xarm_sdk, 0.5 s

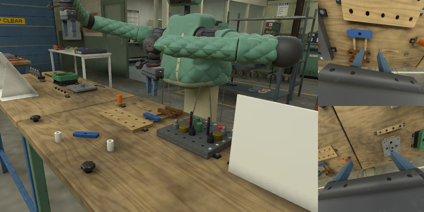R 737 -229 362, 0 0 -100, 0 -100 0, 110. L 580 295 120, -2 -8 -100, -8 -99 8, 38. Base. Camera 1212 1095 382, -61 -73 -31, -77 64 1
right.set_servo_cartesian([736.6, -229.0, 362.0, 179.9, 0.1, 0.0])
right.set_gripper_position(850)
left.set_servo_cartesian([579.6, 295.0, 119.7, 175.3, 0.6, -4.7])
left.set_gripper_position(292)
base.move(0.0, 0.0, 0.0)

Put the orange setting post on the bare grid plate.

right.set_servo_cartesian([736.7, -229.0, 362.6, 179.9, 0.1, 0.0])
left.set_servo_cartesian([579.8, 289.6, 125.2, 177.6, 0.4, -4.7])
